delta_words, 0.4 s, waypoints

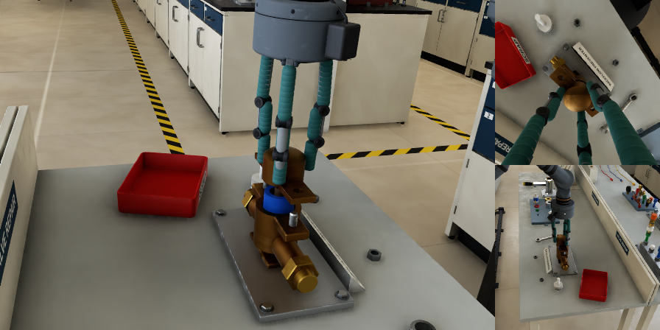R 61 257 572, -1 100 1, 96 0 29, 53. Camera 396, 2 42 91, 100 -6 0

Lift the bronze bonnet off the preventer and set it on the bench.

R right 35 down 6 away 143 tipaway 0 close 10
